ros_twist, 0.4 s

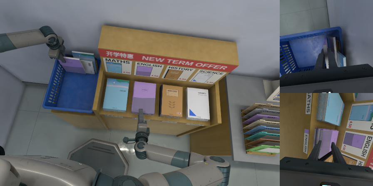R 449 -250 206, 83 16 -54, 54 8 84, 40. L 686 316 212, 2 1 -100, 99 11 2, 12. Base. Camera 194 -207 1248, 35 -1 -94, 21 -97 9

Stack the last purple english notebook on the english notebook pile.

right_twist: {linear: {x: -0.072, y: 0.099, z: 0.034}, angular: {x: 0.40, y: -0.58, z: 0.48}}
right_gripper: {position: 0.040}
left_twist: {linear: {x: -0.080, y: -0.017, z: 0.241}, angular: {x: -0.03, y: 0.02, z: 0.01}}
left_gripper: {position: 0.001}
cmd_vel: {linear: {x: 0.000, y: 0.000}, angular: {z: 0.000}}
